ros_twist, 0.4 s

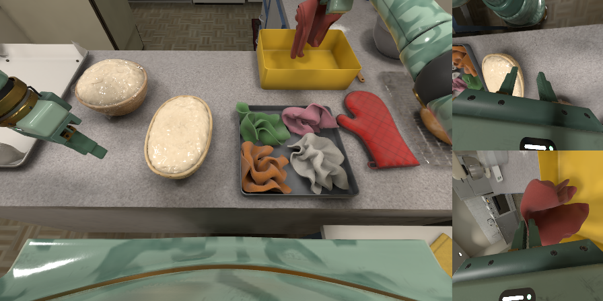R 798 -294 232, 81 0 -58, -58 -1 -81, 6. L 308 269 171, 0 -26 -97, 32 92 -25, 40. Base. Head 0 60. Camera 119 0 499, 50 0 -87, 0 -100 0

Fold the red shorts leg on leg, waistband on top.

right_twist: {linear: {x: 0.013, y: 0.000, z: -0.055}, angular: {x: 0.00, y: -0.01, z: 0.00}}
right_gripper: {position: 0.008}
left_twist: {linear: {x: 0.000, y: 0.000, z: 0.000}, angular: {x: 0.00, y: 0.00, z: 0.00}}
left_gripper: {position: 0.040}
cmd_vel: {linear: {x: 0.000, y: 0.000}, angular: {z: 0.000}}
head: {pan: 0.00, tilt: 0.00}
